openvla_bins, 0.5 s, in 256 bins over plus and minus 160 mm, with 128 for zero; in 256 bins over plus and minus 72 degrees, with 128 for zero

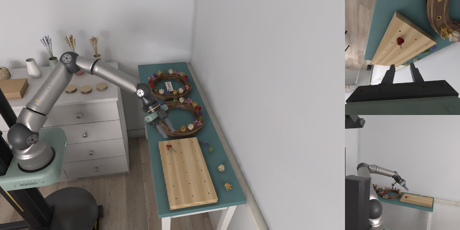R -17 81 1084, 51 84 15, 67 -50 55, 41. Base. Camera 928, 2 -74 -67

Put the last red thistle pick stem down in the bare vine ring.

128 136 135 126 127 127 95 128 128 128
